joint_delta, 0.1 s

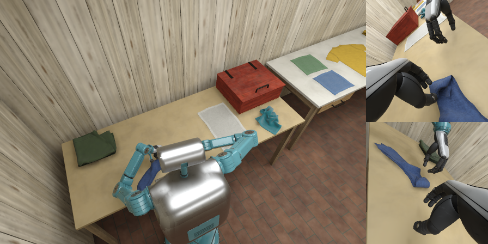R joints 54 67 -82 136 33 -43 42, 353 -153 878, 0 12 -99, 75 66 9, 50, tips 15 14 124, 21 79 126, 4 80 126. L joints 46 21 -48 102 54 -77 -16, 452 23 890, 0 2 -100, -33 94 2, 23, tips 15 -28 124, 21 -66 125, 4 -67 125. Torso joints 319. Base. Camera -370 174 2299, 57 -24 -78, -43 -90 -4

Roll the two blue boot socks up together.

R500500500500500500500499t500500500i500500500m500500500 L533471472471488461505494t500493498i500504499m500502499
